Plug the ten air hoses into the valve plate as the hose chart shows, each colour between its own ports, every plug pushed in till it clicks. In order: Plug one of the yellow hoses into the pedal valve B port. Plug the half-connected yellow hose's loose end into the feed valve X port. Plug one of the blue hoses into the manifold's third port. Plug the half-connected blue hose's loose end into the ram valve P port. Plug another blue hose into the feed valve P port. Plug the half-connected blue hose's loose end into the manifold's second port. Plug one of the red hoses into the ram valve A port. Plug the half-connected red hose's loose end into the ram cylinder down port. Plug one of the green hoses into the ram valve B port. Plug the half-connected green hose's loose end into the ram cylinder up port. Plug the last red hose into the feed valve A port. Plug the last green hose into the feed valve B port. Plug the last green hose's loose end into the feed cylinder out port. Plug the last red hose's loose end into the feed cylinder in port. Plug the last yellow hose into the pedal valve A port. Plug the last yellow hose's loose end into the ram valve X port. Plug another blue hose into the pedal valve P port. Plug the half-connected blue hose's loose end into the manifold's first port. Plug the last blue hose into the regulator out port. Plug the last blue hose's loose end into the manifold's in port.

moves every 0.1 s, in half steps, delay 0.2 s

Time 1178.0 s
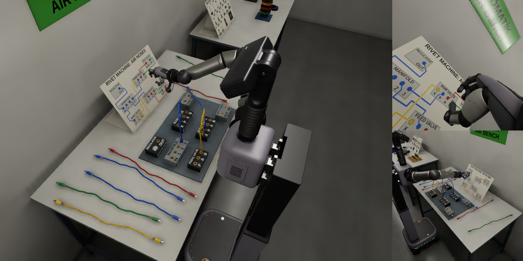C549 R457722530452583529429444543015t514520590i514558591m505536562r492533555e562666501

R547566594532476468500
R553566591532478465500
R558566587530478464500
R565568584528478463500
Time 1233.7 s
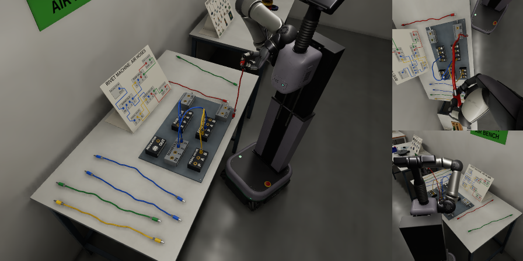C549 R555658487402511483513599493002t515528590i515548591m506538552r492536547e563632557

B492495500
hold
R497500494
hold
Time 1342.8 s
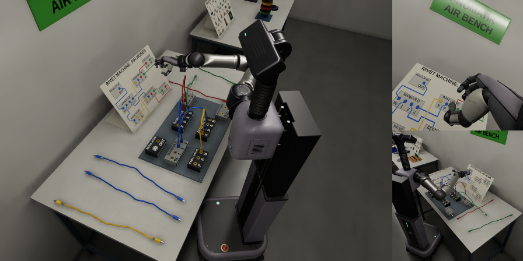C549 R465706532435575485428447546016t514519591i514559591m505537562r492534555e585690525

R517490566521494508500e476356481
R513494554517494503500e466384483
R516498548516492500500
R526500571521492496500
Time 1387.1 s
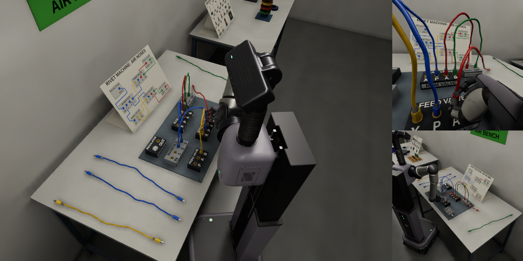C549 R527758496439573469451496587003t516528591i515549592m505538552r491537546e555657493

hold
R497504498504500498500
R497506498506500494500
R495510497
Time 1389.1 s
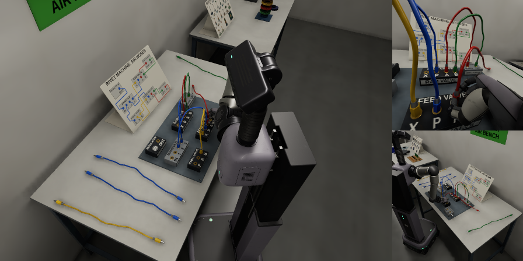C549 R527762496441576471451495587002t516528591i515549592m505538553r491536547e555659494

hold
hold
hold
R499508497
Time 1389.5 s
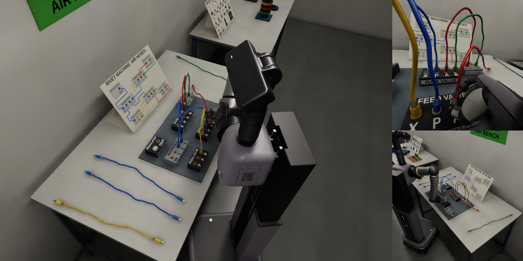C549 R527762496441576471451495587002t516529591i515549592m505538553r491536547e555659494

R499514497498500499500
R499514497
hold
hold
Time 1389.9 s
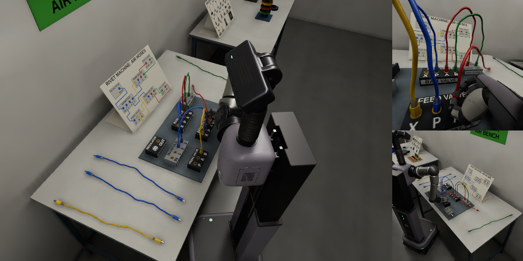C549 R527763496441576471451495587002t516529591i515549592m505538553r491536547e555661495

hold
hold
hold
R499512497500486500500
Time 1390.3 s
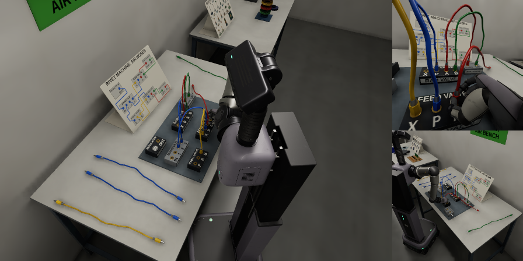C549 R527763496441575471451495587002t516529591i515549592m505538553r491536547e555661495

R499516497500470500500
R498518499500456500500e479522513
R498514499499452497500e473514510
R498512499499450497500
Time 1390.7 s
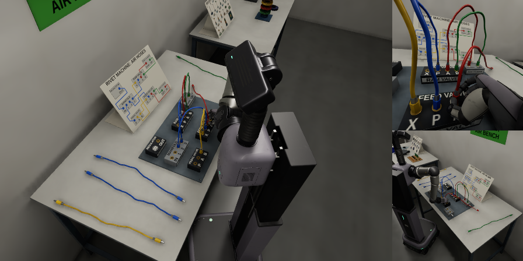C549 R527764495444575466443495582002t517529591i515550592m505538553r491536547e554662496

R497510498499456497500
R498510496498482499500
R499508497500512500500
R500506496500536500500
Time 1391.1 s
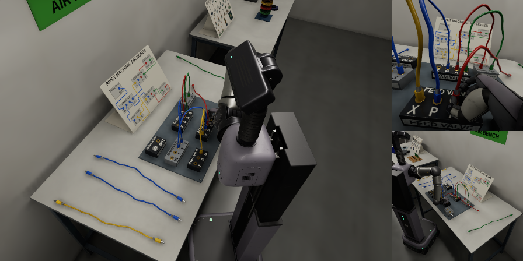C549 R527765495455576452423495564002t518529591i515550592m505538553r491536547e551663497

R500506496501544498500i506474477
R500506496499534497500
hold
hold
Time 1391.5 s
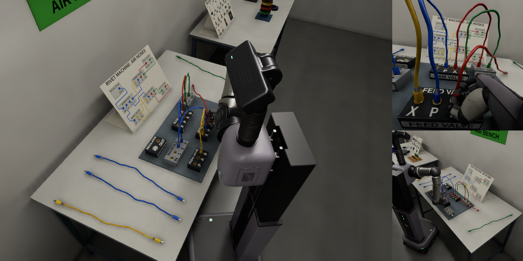C549 R527765495448576461436495576002t518529591i515550592m505538553r491536547e553663496

hold
R498504496500500500500
hold
hold
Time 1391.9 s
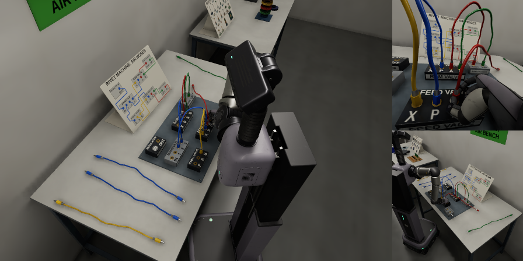C549 R527765495446576463440496580002t518529591i516550592m505538553r491536547e554663496

Rt500526480
R498506496500508500500e493510505
R498512496500520500500
R498514496500526500500
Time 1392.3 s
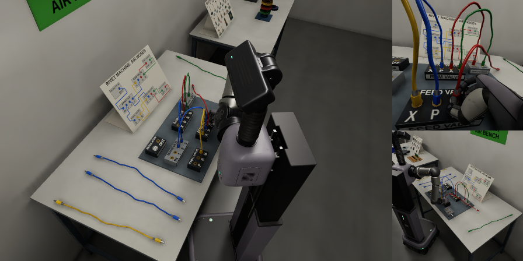C549 R527765495446576463440495580002t518529591i516550592m505538553r491536547e554663496

hold
Rt502526480i506474478
R498512499498504499500
hold
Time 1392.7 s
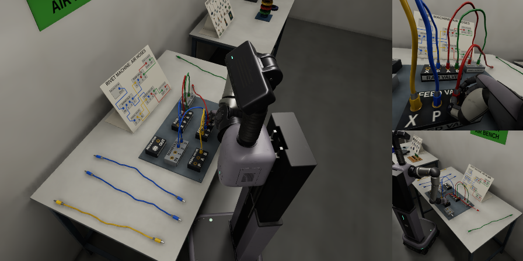C549 R527765495441575470449495586002t517530590i516550592m505538553r491536547e554664497

hold
R498506499t501521486i504478484
R498500499501500498500t500508496i501491496
R498498499t500499500i500501500
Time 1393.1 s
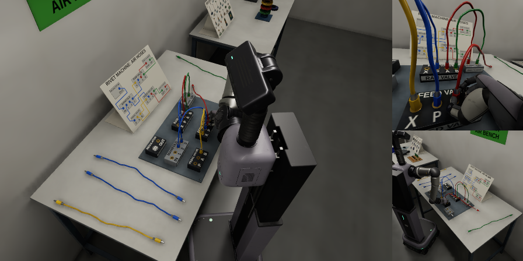C549 R527765495441575471450495586002t518530590i516550592m505538553r491536547e554664497

R500498500502500501500t500498500i500502500
R513494505t500497500i500504500
R525492512t500496500i500505500
R532488516512500507500t498492500i499508500m500499504r500499504
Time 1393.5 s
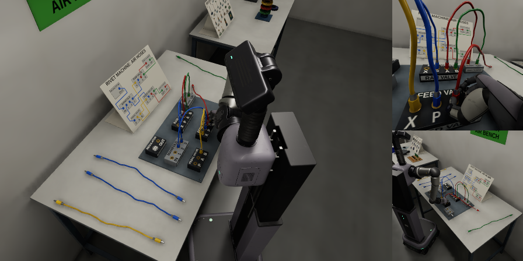C549 R528765496441576471450494586005t518527590i516552592m505538553r491536547e554664496

R532486516522500513500t497494500i499506499m500500505r501498505
R525486512529500517500i499503499m500500505r501498506
R520488509528500516500t498499500m500500505r500499504
R511492504519500511500m500499504r500500503e499526509
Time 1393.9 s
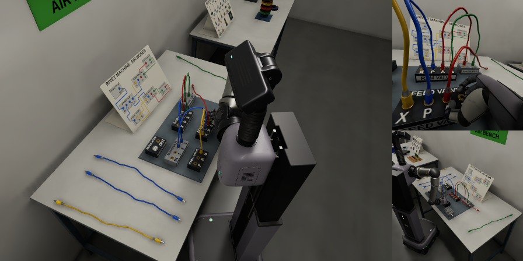C549 R533763499437574478451483585016t515520590i515559592m505538557r492534552e556666497

Rm500499503
Rm500499502
Rr500500501
hold
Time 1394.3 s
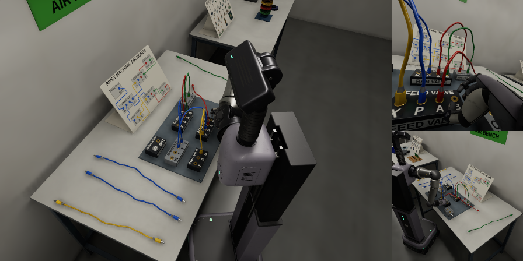C549 R535762500433573484452474583015t514520590i514559592m505537562r492534555e556669498

hold
R498478499501498498500
R500456500501496498500
R504422500502494497500
R509398501502492497500e499396451
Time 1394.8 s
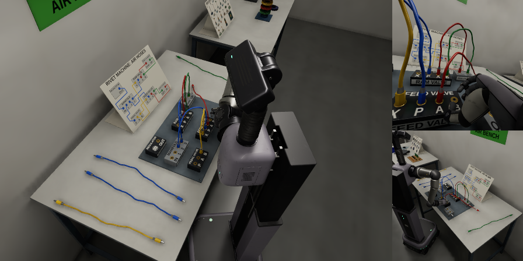C549 R535760500434573484451474583015t514520590i514559592m505536562r492534556e556666497

R511376502502490497500e484380435
R510366503503488495500e454386432
R508360502503488495500e419402437
R508362502500488496500e390426447
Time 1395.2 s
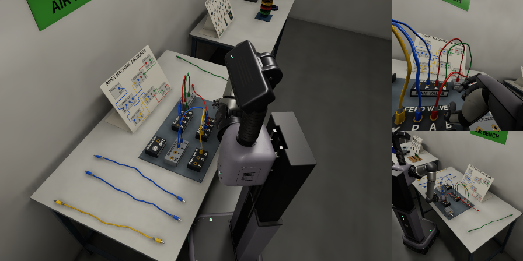C549 R537741501436575482446474580015t514520590i514559592m505536562r492534556e555647487

R506368501500490496500e377456461
R506378501501490498500e391472464
R506392501501490498500e422478464
R506410501501492498500e445484471
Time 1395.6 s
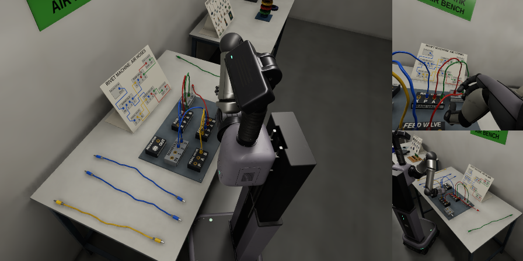C549 R539717501441578478440475576015t514520590i514559592m505536562r492534556e536636479

R505440499e466492483
hold
hold
hold
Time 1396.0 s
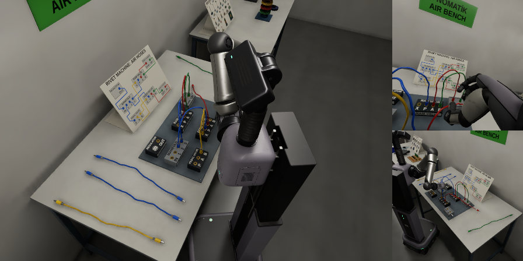C549 R539708501442578477438476574015t514520590i514559592m505536562r492534556e528634475

R498498499
hold
hold
B499498499
B496494496
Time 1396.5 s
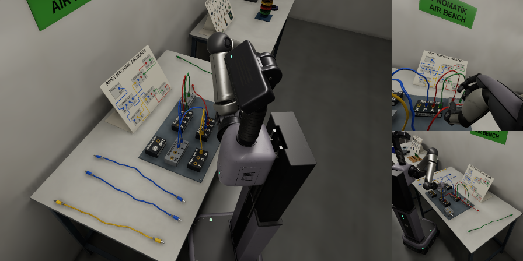C549 R539707502442578477438476574015t514520590i514559592m505536562r492534556e528634475

B491488492
B486481488
B482474483
B477467479
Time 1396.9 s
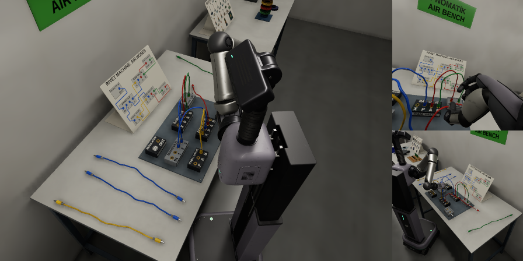C549 R542707505442578478439476575015t514520590i514559592m505536562r492534556e533635480

B473462476
R503500499 B469457473
B466453469
B462449466
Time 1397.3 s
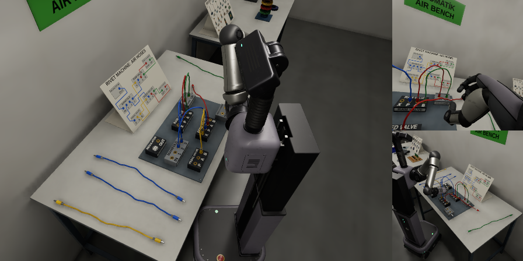C549 R558707521440578481444476579015t514520590i514559592m505536562r492534556e548635498

B460446464
B458443463
B457441462
B456440461
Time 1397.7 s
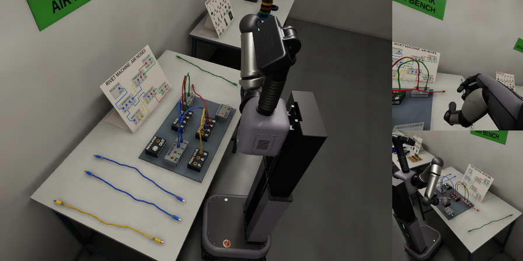C549 R585707544439578487452476584015t514520590i514559592m505536562r492534556e573635523

R499498497 B455440460
B455440461
B457441462
B459444463
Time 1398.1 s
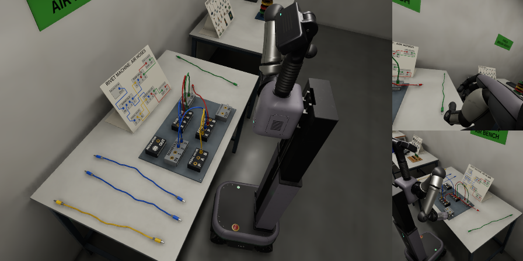C549 R618707566438578494461476589015t514520590i514559592m505536562r492534556e604634547

B460447464
B463450467
B466453470
B470458473
